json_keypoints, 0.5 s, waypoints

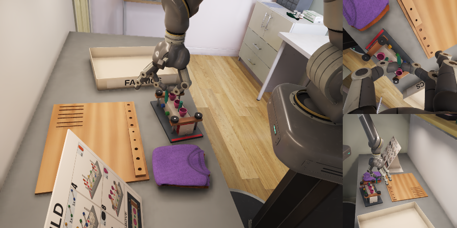R 480 -93 148, 0 0 -100, 98 -17 0, 4, tips 0 -16 158, 30 98 175, 0 12 161, -30 99 175. Camera 367 574 588, 10 -77 -62, -96 -23 14
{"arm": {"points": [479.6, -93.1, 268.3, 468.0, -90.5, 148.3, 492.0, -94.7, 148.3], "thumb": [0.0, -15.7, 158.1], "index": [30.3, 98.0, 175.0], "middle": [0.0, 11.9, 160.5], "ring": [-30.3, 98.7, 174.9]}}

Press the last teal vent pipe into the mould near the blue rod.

{"arm": {"points": [454.4, -151.9, 246.3, 445.1, -150.3, 126.3, 464.8, -153.7, 126.3], "thumb": [0.0, -9.7, 154.9], "index": [30.3, 94.9, 176.4], "middle": [0.0, 1.4, 154.5], "ring": [-30.3, 96.6, 176.0]}}
